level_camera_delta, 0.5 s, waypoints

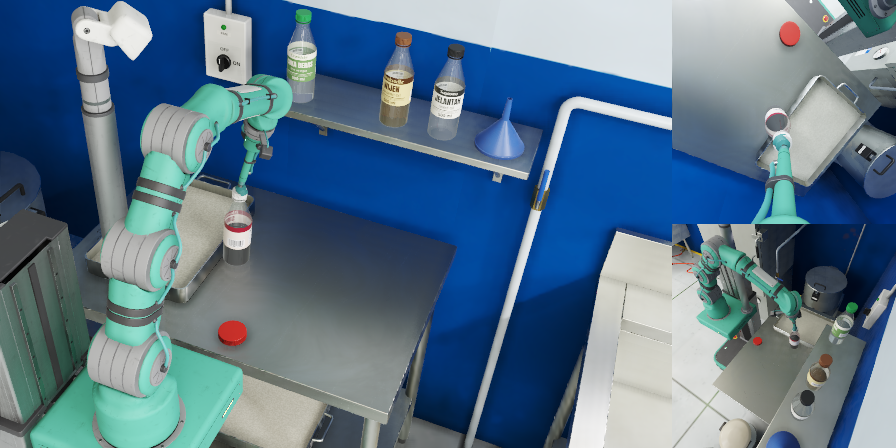R -160 1158 1491, -23 97 11, -89 -17 -41, 40. Camera 1365, 4 64 77, 100 -6 0

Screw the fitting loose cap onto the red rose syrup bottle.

R480530499503500523500
